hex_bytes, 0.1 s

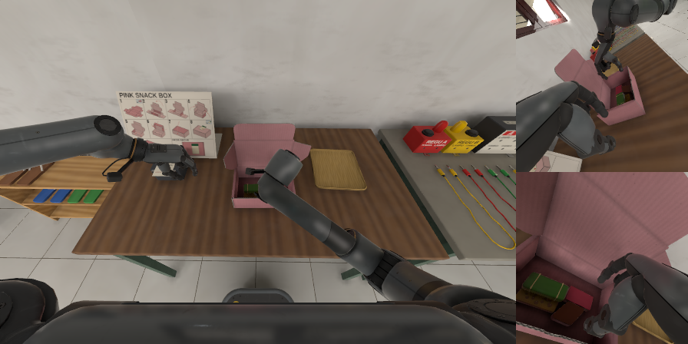R 65 522 384, 1 100 0, 16 0 99, 40, tips 17 7 124, 27 85 125, 6 44 75, -13 40 66. L -233 452 352, 20 98 7, -92 21 -33, 19, tips 17 -22 124, 26 -71 125, 6 -44 75, -13 -40 67. Base. Head 0 52. Camera 1426, 0 78 62, 100 0 0

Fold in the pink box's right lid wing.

78B8007A97CA8257579E47FF8288008077C2800800800800800800800800800800800800800CAE800800800800800800800800800800800800800800800800800
